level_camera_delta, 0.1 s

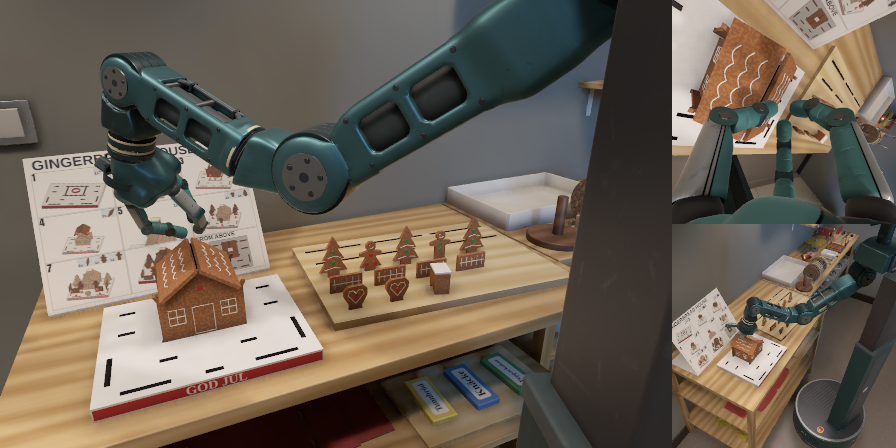R -240 258 684, 29 83 47, 81 -47 34, 16, tips 0 -17 152, 14 8 153, -14 8 152. Base. Camera 448, -1 36 93, 100 2 0

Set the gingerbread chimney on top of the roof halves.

R501500500500500500502t500499501i502501500m498501501 B500500500
